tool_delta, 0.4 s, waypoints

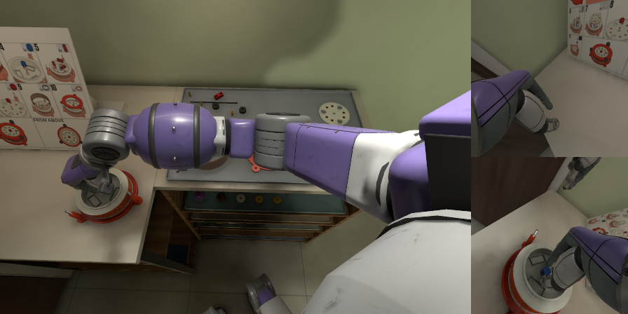R -320 490 198, -3 100 0, -100 -3 -3, 10, tips 15 29 125, 16 64 125, 7 44 71, -10 40 62. L -532 399 139, 0 100 0, 96 0 -27, 9, tips 15 -29 124, 15 -64 125, 7 -43 74, -10 -40 66. Base. Head -29 60. Camera 533, 0 86 51, 100 0 0

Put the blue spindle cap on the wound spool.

R500500491502500500504t500497500i500501500m500500501r500500501 L500500500500500500499t500500500i500500500m500500500r500500500 B500500500 E500500
